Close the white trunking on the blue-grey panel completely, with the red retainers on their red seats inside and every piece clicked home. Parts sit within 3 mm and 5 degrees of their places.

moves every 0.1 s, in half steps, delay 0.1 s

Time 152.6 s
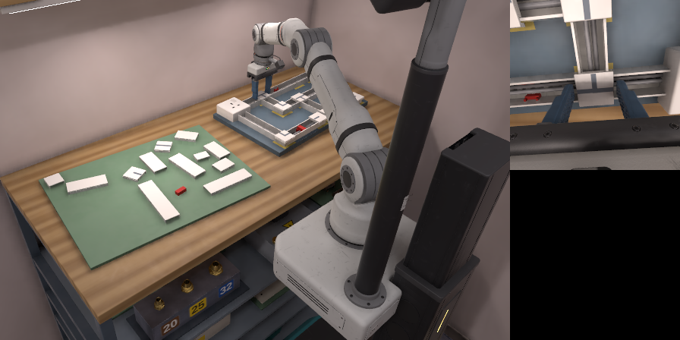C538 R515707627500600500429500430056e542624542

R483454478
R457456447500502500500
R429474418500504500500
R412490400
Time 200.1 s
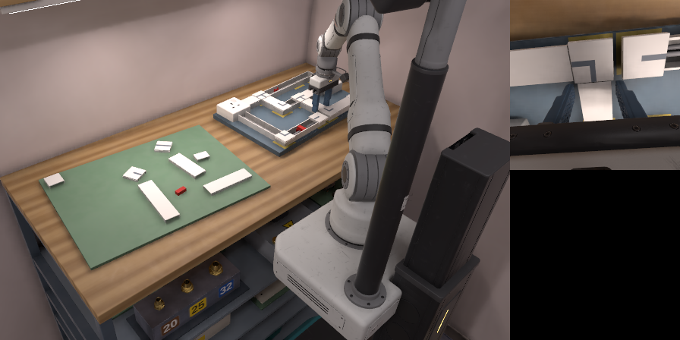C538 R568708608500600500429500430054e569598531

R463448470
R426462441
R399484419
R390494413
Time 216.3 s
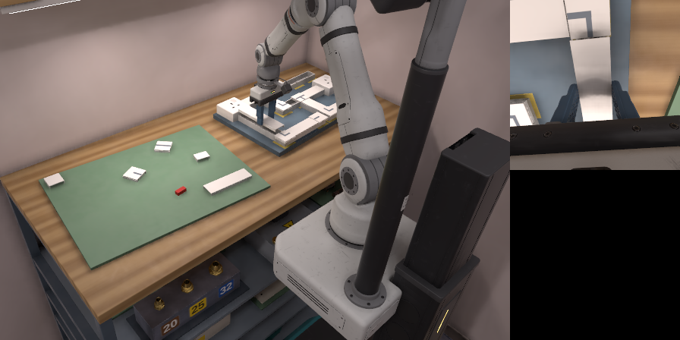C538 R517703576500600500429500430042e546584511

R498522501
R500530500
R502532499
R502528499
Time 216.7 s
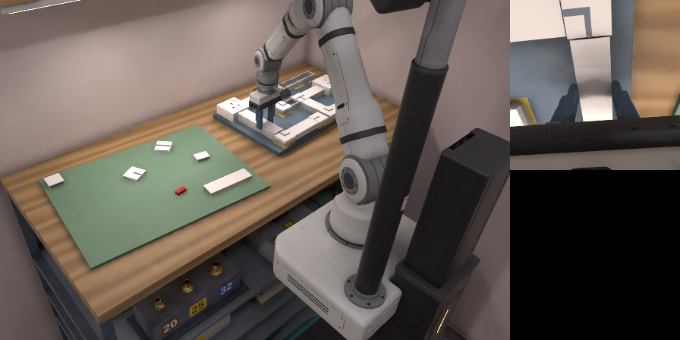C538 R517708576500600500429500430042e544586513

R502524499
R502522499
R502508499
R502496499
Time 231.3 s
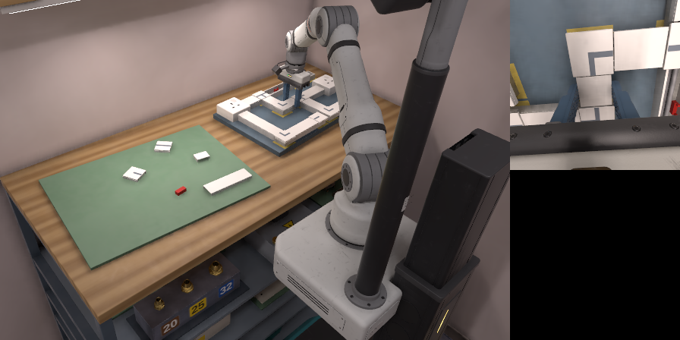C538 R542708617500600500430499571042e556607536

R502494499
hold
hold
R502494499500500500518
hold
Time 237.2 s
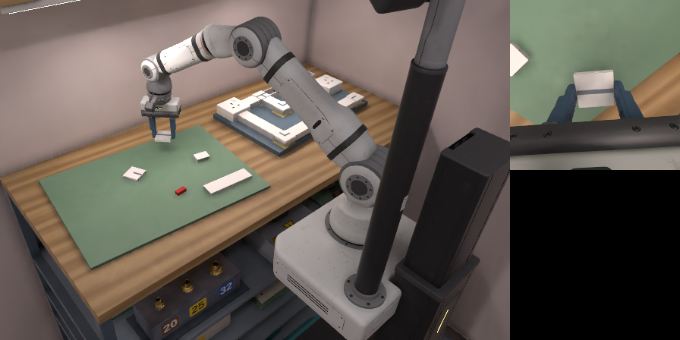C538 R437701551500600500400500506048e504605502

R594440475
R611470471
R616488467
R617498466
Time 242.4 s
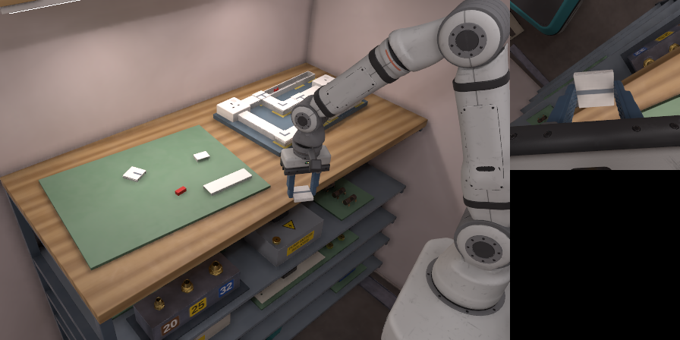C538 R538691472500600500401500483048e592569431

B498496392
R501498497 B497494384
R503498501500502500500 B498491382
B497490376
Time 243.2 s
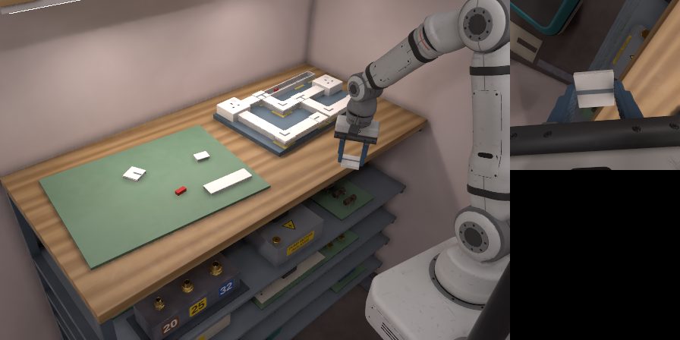C538 R577691507500600500404500529048e607569446

R499498496 B498483371
B502478381
B501480382
B500479379
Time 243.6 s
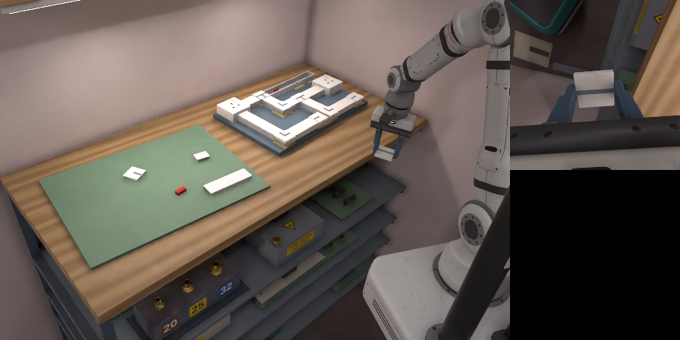C538 R605691517500600499415500553048e618569450

B503475390
B502474395
B500476398
B502472410
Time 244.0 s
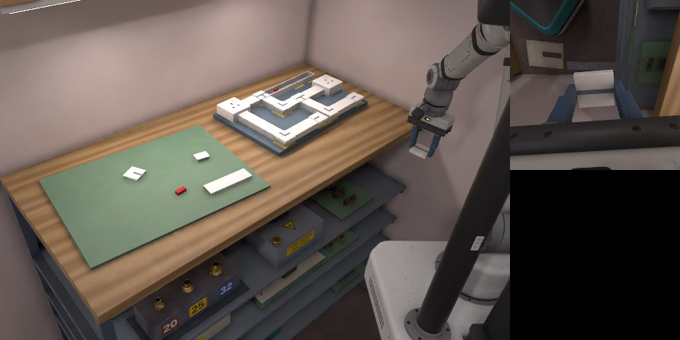C538 R632691521500600499431501572048e629569453

B503469425
R501502504 B499472431
R488494493 B501469436
B503467456
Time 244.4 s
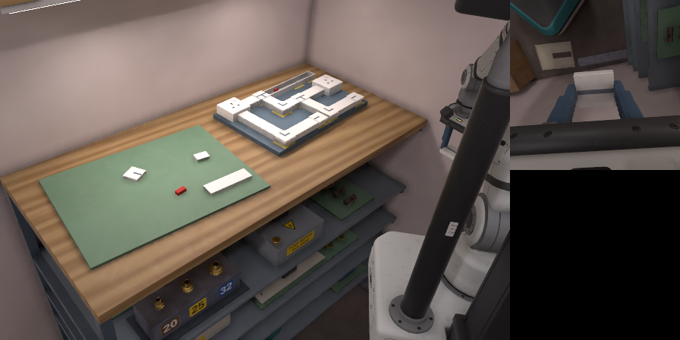C538 R652690519500600500445500584048e638569453

B501468464
R492496496502498499500 B500467471
B500466483
R501502502 B499465488
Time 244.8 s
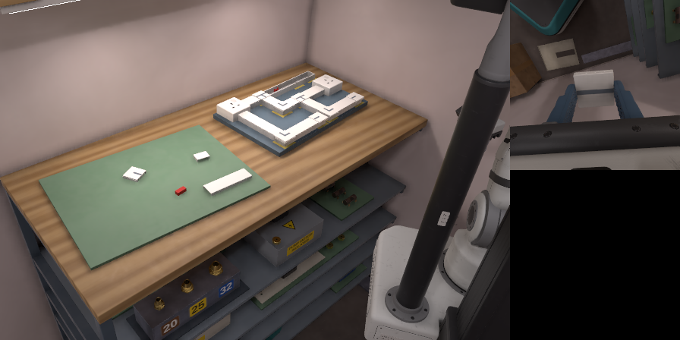C538 R663690518500600500452500588048e643569453

hold
hold
hold
hold
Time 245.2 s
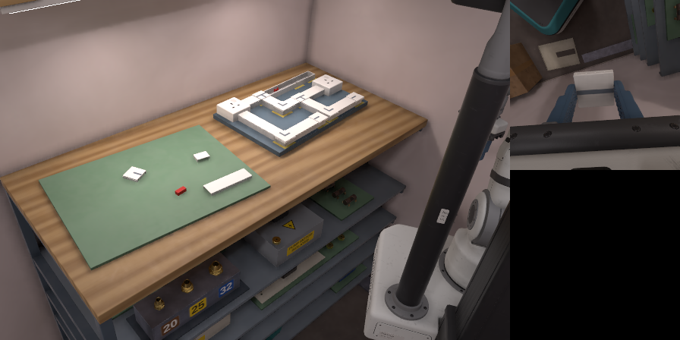C538 R664691518500600500453500588048e644569453

hold
B501500502
B504500509
B508500519
B512500531
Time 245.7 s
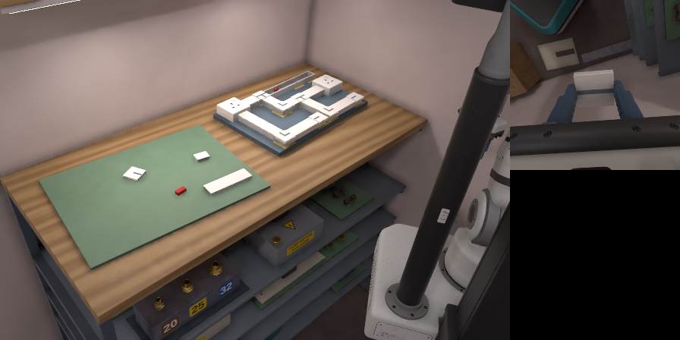C538 R664691519500600500453500588048e644569455

R498500501 B518501549
B523502566
R497500502 B528503581
B532505595
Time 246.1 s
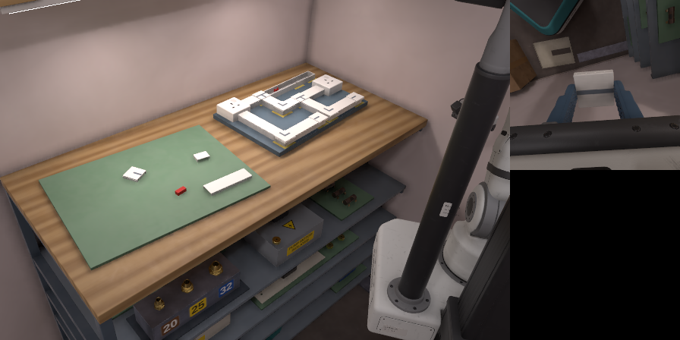C538 R660691528500600501448500586048e643569462

B538507605
B542510613
R495502503 B543510614
R501500497500498500500 B544511616
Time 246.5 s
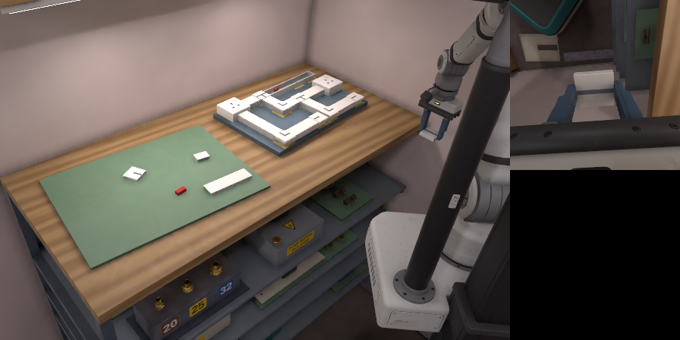C538 R639691545500600500433500574048e635569477

B547515609
B545515602
B541513598
B543518587
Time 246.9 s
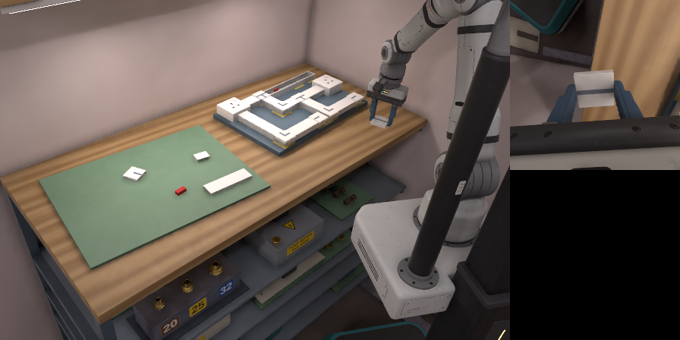C538 R603692561501600500414501550048e620569494

B543522575
B538519573
B536520570
R504496499 B534525557
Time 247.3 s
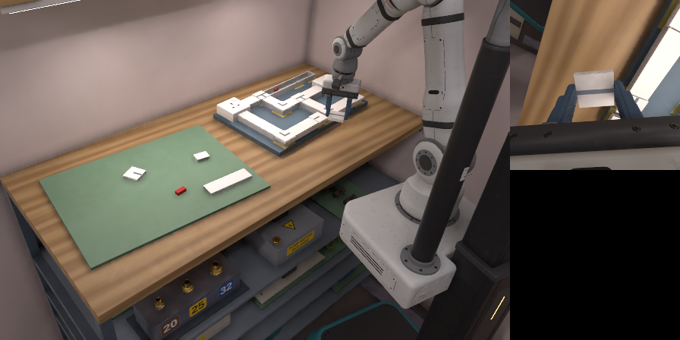C538 R571691567501600500404500527048e603569507

B528524555
R503498501500502500500 B521523552
R511494498 B518527536
B514529523
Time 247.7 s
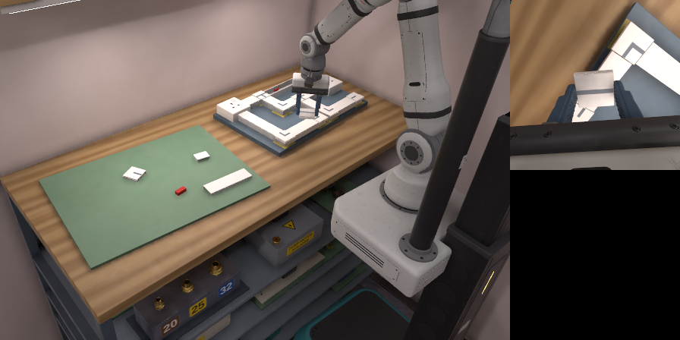C538 R548690569500600500401500511048e590569515

B508528516
R509496499 B503530503
hold
hold
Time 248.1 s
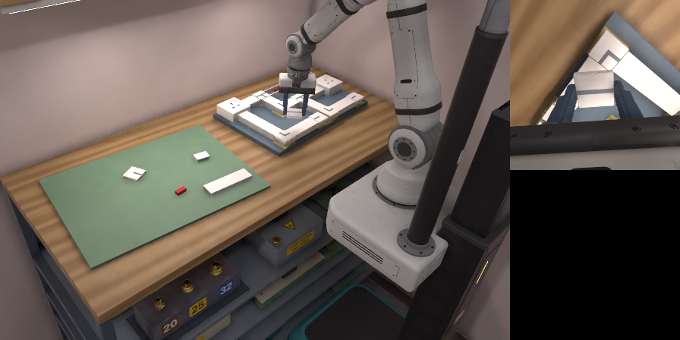C538 R539691568500600500400500505048e584569517

hold
hold
hold
R500500500
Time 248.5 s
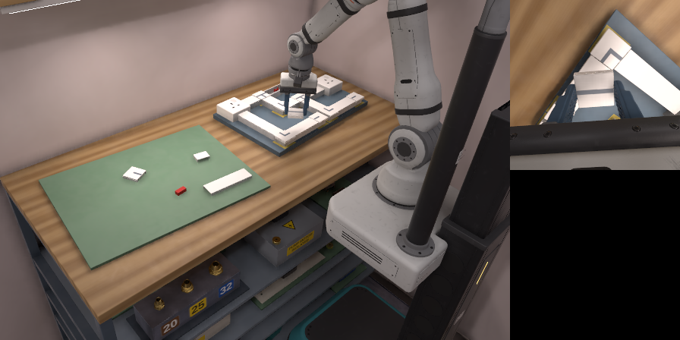C538 R540691568500600500400500506048e585569517

hold
hold
R501500504 B500500500
R504504531500494500500
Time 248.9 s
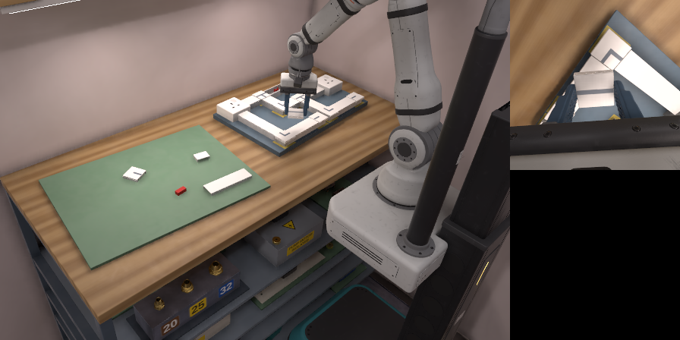C538 R540691568500600500400500506048e585569517

R505508564500488500500
R508512601500478500500
R511514623500470500500
R514516631500466500500
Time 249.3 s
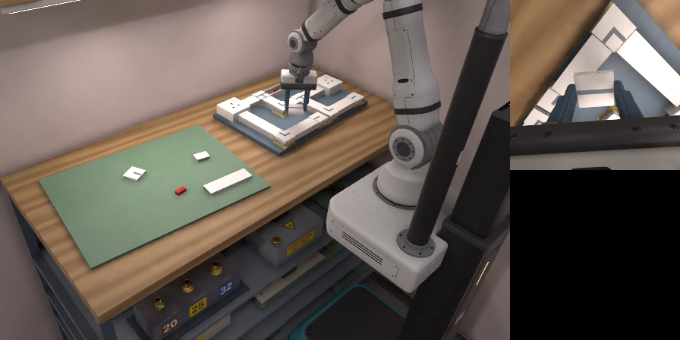C538 R541692580500600500400500498048e583572524

R514516634500464500500
R514516634503464501500
R512516635503464501500
R514516634503464501500
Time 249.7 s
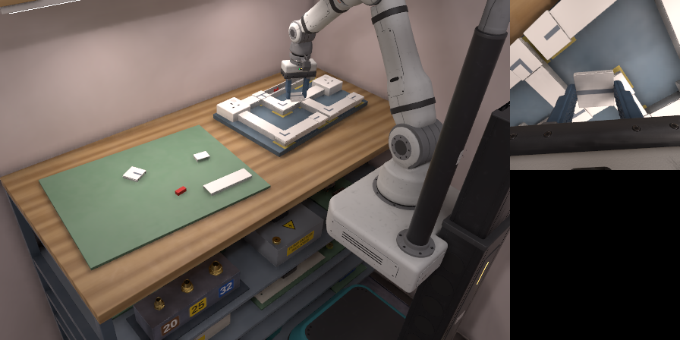C538 R544695607500600499404500473048e580582542

R512516635500464500500
R511516633500464500500
R513516632502466499500
R511514623503468501500
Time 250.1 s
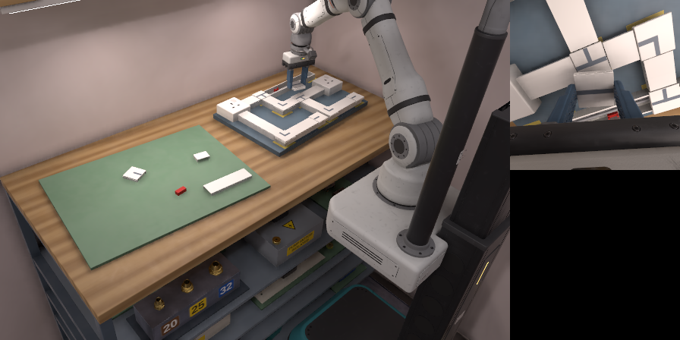C538 R547698634500600499413499450048e579597559

R509512610503470501500
R508510586501476502500
R506508562500482500500
R503504537503490501500
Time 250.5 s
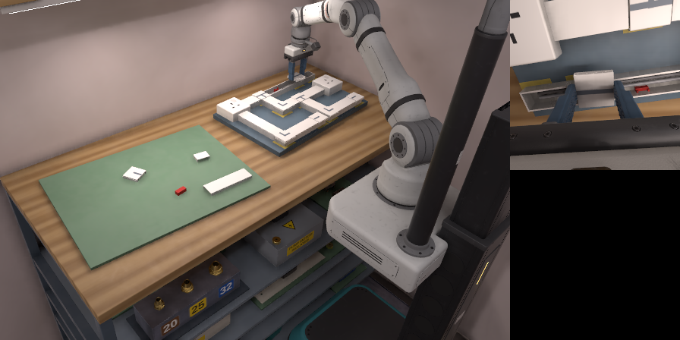C538 R549701656500600499426500433048e579616573

R501500519
hold
R498500501500500500500
hold
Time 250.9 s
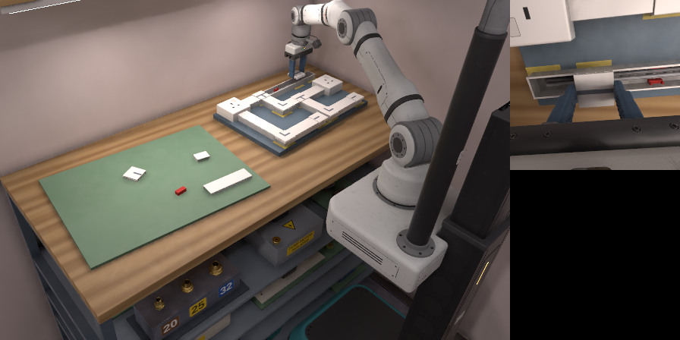C538 R549701662500600501429500430048e579621576

R499500498
R500500500
R500510500
R498524501
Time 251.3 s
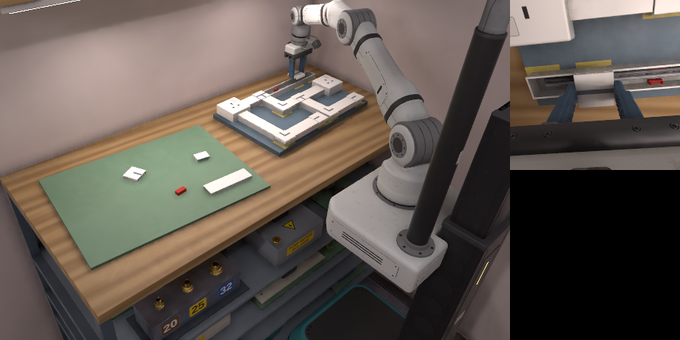C538 R549702662500600500429500430048e579622576

R498532501
R500532500
R500530500
R500526500500500500500
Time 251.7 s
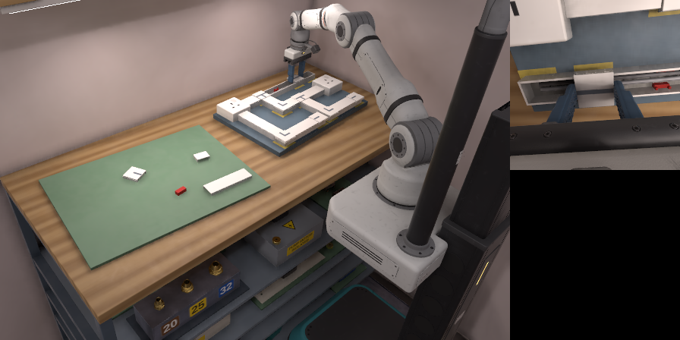C538 R549707662500600500429500430048e578624577

R500526500
R500524500
R500510500
R500498500
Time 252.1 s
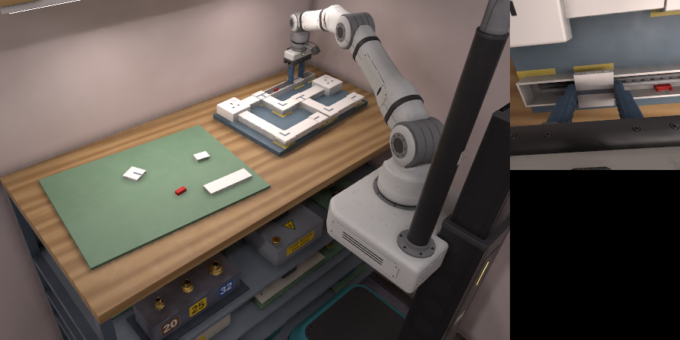C538 R549708662500600501429501430048e578625577

R500494500
hold
hold
R500494500498498501510
R500494500498498501508
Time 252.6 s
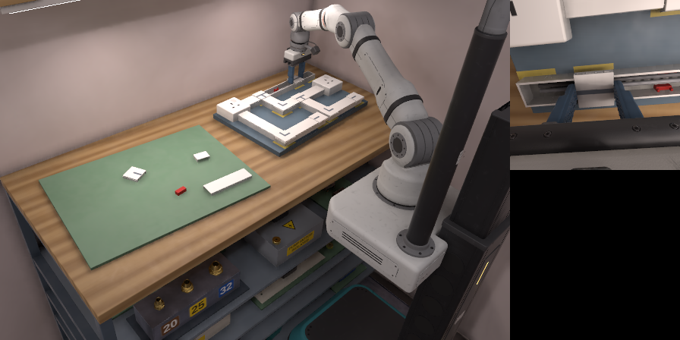C538 R549708662500600501429501430048e578624577

hold
hold
R498488494500502500500
R492462484500504500500
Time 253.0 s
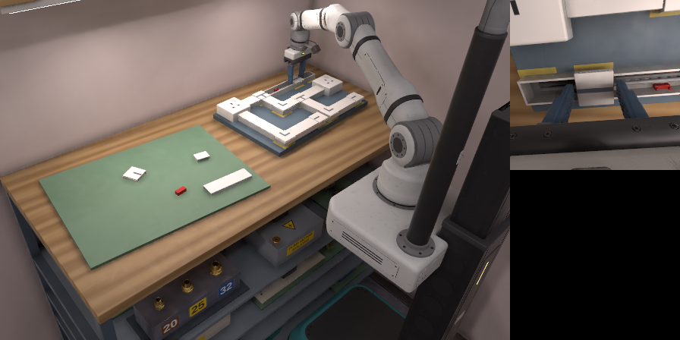C538 R549707662500600500429500429056e578624577

R475450456500510500500
R454462418500520500500
R439484389499528498500
R432494379499532498500
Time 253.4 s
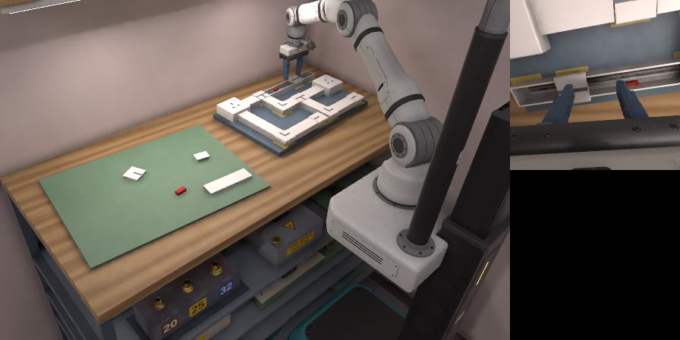C538 R542699651500600500422500437056e576613571

R432498379500532500500
R432498379500532500500
R434498378498532501500
R433498381498532501500
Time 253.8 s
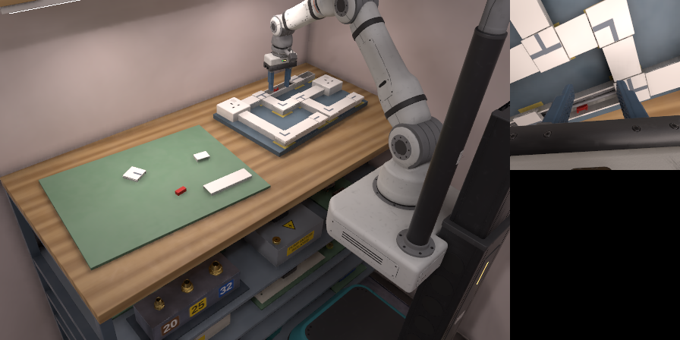C538 R528699626501600501410501456056e571598557

R433500381498532501500
R432500379499532498500
R432500379499532498500
R433498381500532500500
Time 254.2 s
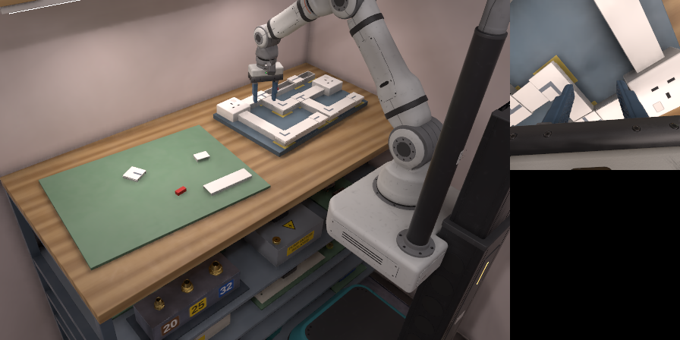C538 R515699601501600501403501478056e565590544

R433498381498532501500
R435498380498532501500
R433500381500532500500
R432500379500532500500
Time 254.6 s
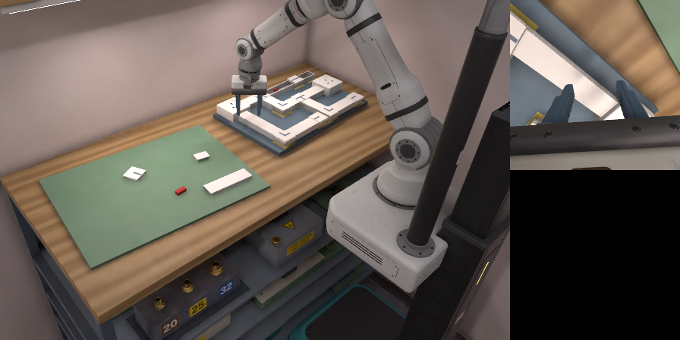C538 R501699577500600500400500500056e559586531

R432500379498532501500
R433498381498532501500
R433500381500532500500
R432500379500530500500
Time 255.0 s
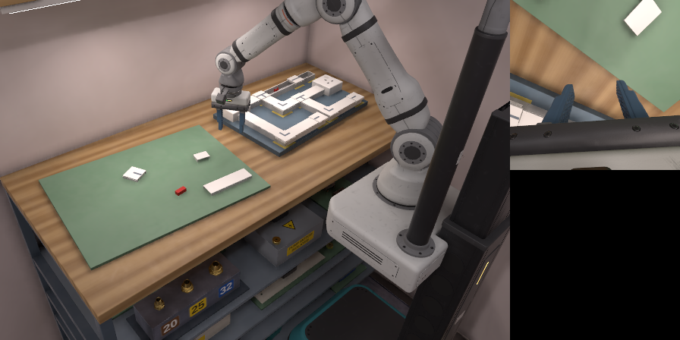C538 R487699552500600500403500523056e553585520

R432500379500532500500
R432498382498532501500
R433500381498532501500
R433502381498532501500
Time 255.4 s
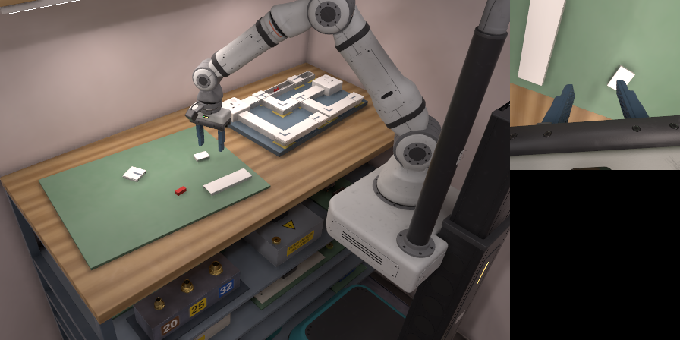C538 R473699528500600500410500544056e546586508

R436502384500530500500
R438506392500528500500
R447510408500524500500
R460514428498520501500
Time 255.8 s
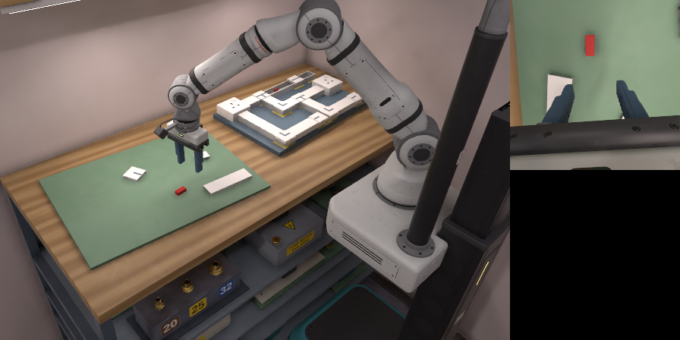C538 R460700505501600500421500562056e539591498

R474512455498514501500
R488506479
hold
hold
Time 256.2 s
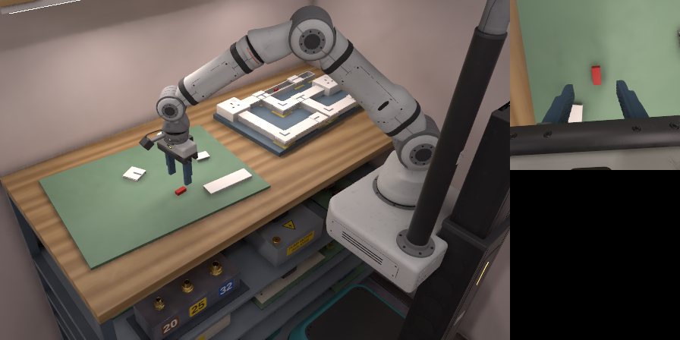C538 R455702497501600500427501568056e534595493

hold
hold
R498510501501500502469
R498518501
R498526501
